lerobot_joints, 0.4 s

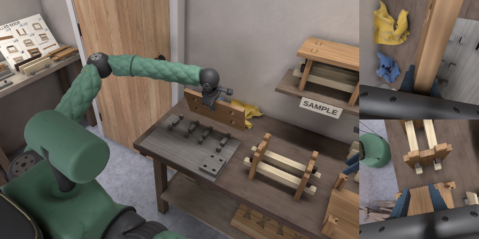R joints -35 106 43 86 124 -94 -81, 700 -660 251, 0 38 -93, 100 0 0, 40. L joints 107 21 -94 97 84 -84 -14, 817 -72 205, 38 0 -93, -93 0 -38, 20. Torso joints 500. Base. Camera -152 -512 989, 64 42 -64, 55 -84 0
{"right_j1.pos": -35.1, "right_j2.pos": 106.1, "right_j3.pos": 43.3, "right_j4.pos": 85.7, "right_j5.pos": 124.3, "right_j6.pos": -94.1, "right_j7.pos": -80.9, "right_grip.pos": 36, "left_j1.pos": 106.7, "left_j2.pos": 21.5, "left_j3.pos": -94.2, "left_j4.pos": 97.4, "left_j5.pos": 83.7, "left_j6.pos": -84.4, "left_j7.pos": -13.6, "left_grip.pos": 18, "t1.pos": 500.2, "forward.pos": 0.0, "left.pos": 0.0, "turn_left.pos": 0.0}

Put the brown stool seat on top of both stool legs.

{"right_j1.pos": -35.1, "right_j2.pos": 106.1, "right_j3.pos": 43.3, "right_j4.pos": 85.8, "right_j5.pos": 124.2, "right_j6.pos": -94.0, "right_j7.pos": -80.8, "right_grip.pos": 36, "left_j1.pos": 109.7, "left_j2.pos": 17.9, "left_j3.pos": -97.5, "left_j4.pos": 103.4, "left_j5.pos": 67.0, "left_j6.pos": -81.4, "left_j7.pos": -1.1, "left_grip.pos": 0, "t1.pos": 501.3, "forward.pos": 0.0, "left.pos": 0.0, "turn_left.pos": 0.0}
